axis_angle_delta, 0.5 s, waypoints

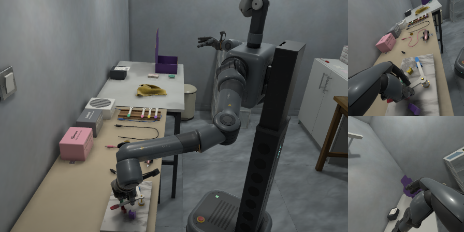R 505 -375 386, 88 40 -26, 43 -90 10, 96, tips 17 -13 122, 29 106 123, 6 107 125, -18 107 121. L 197 707 64, -11 -7 -99, -91 40 7, 0, tips 24 -36 124, 25 -61 124, 6 -36 73, -12 -33 68. Camera -317 1295 818, 45 -76 -46, -85 -53 5

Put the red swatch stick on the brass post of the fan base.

right position: 0.1 0.1 0.0; rotation: 0.15 0.06 0.99 0.1
left position: 0.0 0.0 -1.3; thumb: 0.1 -0.7 -0.2; index: 0.0 0.5 -0.2; middle: 0.0 0.0 0.1; ring: 0.0 0.0 0.1
